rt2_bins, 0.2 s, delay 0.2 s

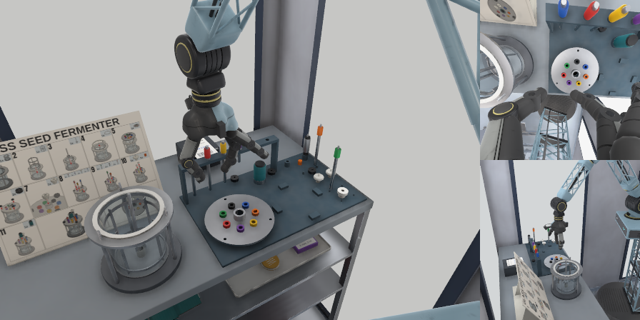R 633 252 219, 1 -2 -100, 36 -93 2, 43, tips 0 -37 176, 30 125 156, 0 30 178, -30 125 157. Camera 2 285 690, 81 -12 -58, -16 -99 -1

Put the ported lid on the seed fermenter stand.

0 133 110 118 126 127 126 190 128 127 128 128 128 128 128 127 127 128 129 128
